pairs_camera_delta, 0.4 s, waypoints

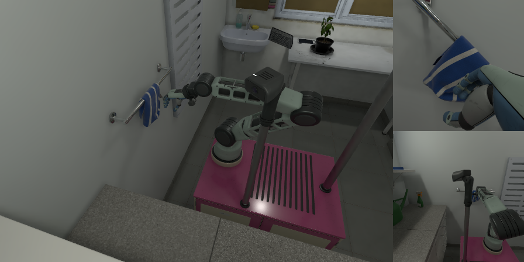R -122 -112 1101, -31 63 71, -90 -43 -1, 31, tips 13 18 104, 18 61 105, 4 61 105, -11 62 102, -23 63 92. Camera 1701, 0 -74 -67

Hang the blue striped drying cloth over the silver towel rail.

position x=+56 y=-8 z=-32 rotation rx=-1.8 ry=+5.0 rz=-4.8 grip=+50 thumb thumb_x=+0 thumb_y=-28 thumb_z=-1 index index_x=+0 index_y=+27 index_z=-1 middle middle_x=+0 middle_y=+28 middle_z=+0 ring ring_x=+0 ring_y=+26 ring_z=+0 little little_x=+0 little_y=+25 little_z=-6
